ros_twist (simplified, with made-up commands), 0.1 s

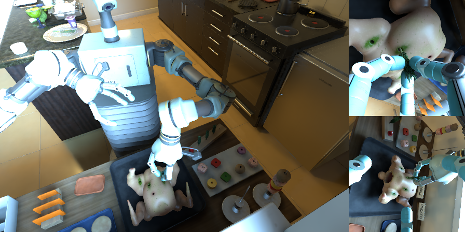R 396 41 282, 28 74 -62, 89 3 45, 100, tips 0 -58 147, 50 29 147, -50 29 147. L 579 145 133, 22 -23 -95, 97 17 18, 9, tips 0 13 146, 11 -6 146, -11 -6 146. Base. Camera 883 160 739, -67 7 -74, 15 99 -4

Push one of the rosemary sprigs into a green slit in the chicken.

right_twist: {linear: {x: 0.000, y: 0.000, z: 0.000}, angular: {x: 0.00, y: 0.00, z: 0.00}}
right_gripper: {position: 0.100}
right_thumb: {thumb_x: 0.000, thumb_y: 0.000, thumb_z: 0.000}
right_index: {index_x: 0.000, index_y: 0.000, index_z: 0.000}
right_middle: {middle_x: 0.000, middle_y: 0.000, middle_z: 0.000}
left_twist: {linear: {x: -0.007, y: 0.003, z: -0.005}, angular: {x: -0.10, y: 0.00, z: -0.08}}
left_gripper: {position: 0.000}
left_thumb: {thumb_x: 0.000, thumb_y: 0.000, thumb_z: 0.000}
left_index: {index_x: 0.000, index_y: 0.000, index_z: 0.000}
left_middle: {middle_x: 0.000, middle_y: 0.000, middle_z: 0.000}
cmd_vel: {linear: {x: 0.000, y: 0.000}, angular: {z: 0.00}}
